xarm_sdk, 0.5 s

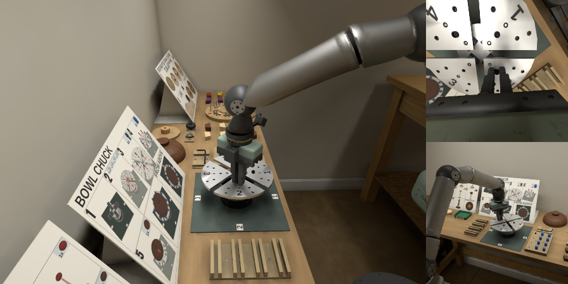R 655 -37 107, 0 0 -100, -77 64 0, 9. Base. Camera 715 541 556, 1 -87 -50, -100 0 -2
arm.set_servo_cartesian([655.2, -37.2, 106.8, 179.8, 0.0, -129.7])
arm.set_gripper_position(70)
base.move(0.0, 0.0, 0.0)

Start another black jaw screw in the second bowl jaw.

arm.set_servo_cartesian([655.1, -37.2, 106.8, 179.7, 0.2, -181.7])
arm.set_gripper_position(2)
base.move(0.1, 0.1, 0.0)
